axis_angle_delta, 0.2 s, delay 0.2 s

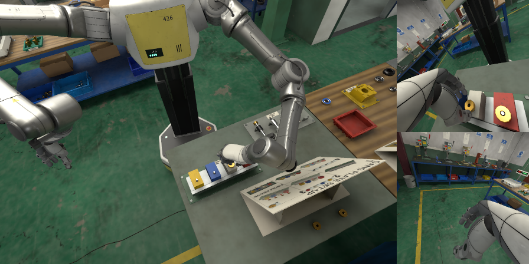R 541 -401 337, 35 -12 -93, -49 -87 -7, 51, tips 13 17 134, 26 84 135, 7 84 136, -11 43 71. L 571 179 137, 0 0 -100, 62 78 0, 36, tips 14 -24 134, 25 -76 135, 7 -77 135, -10 -44 71. Base. Camera 886 43 880, -55 3 -84, 18 98 -9

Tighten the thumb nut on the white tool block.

right position: 0.0 0.0 0.0; gripper: 5.0; thumb: 0.0 0.0 0.0; index: 0.0 0.1 0.0; middle: 0.0 0.0 0.0; ring: 0.0 0.0 -0.1
left position: 0.0 0.0 -1.8; gripper: 3.6; thumb: 0.0 0.0 0.0; index: 0.0 0.0 0.0; middle: 0.0 -0.1 0.0; ring: 0.0 0.0 0.0
base: 0.0 0.0 0.0
